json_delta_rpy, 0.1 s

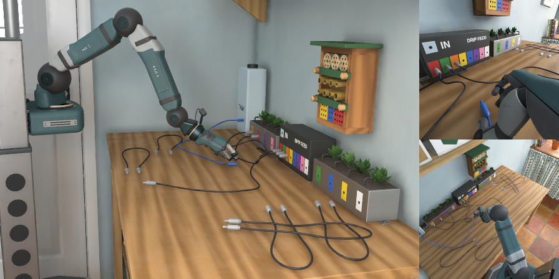R 596 -337 26, 64 15 -76, 23 -97 0, 32, tips 15 14 107, 16 80 107, 6 44 74. Base. Camera -168 -1844 479, 40 89 -22, 91 -41 2

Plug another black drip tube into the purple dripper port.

{"arm": {"position": {"x": -3.3, "y": -1.0, "z": 6.0}, "rotation": {"roll": 0.0, "pitch": 0.0, "yaw": -0.3}, "grip": 0.33}}
